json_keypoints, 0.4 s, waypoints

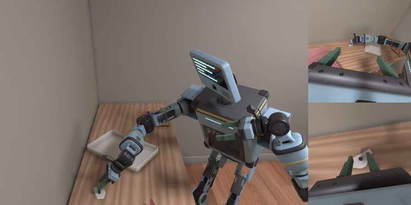R 745 -331 66, 54 -41 -73, -59 -80 1, 39. L 455 161 473, 33 -87 -38, -94 -34 -5, 110. Base. Camera 1253 537 980, -66 -63 -41, -69 72 1
{"right": {"points": [680.2, -281.6, 153.6, 763.1, -306.7, 65.4, 727.8, -354.6, 65.9]}, "left": {"points": [415.9, 264.5, 518.7, 394.3, 138.8, 470.1, 516.6, 182.3, 476.8]}, "base": [0.0, 0.0, 0.000]}

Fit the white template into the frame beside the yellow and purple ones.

{"right": {"points": [689.0, -287.9, 112.7, 771.4, -311.8, 23.6, 736.5, -360.0, 24.1]}, "left": {"points": [415.9, 264.4, 518.7, 394.2, 138.7, 470.2, 516.5, 182.3, 476.9]}, "base": [-0.2, 0.0, 0.000]}
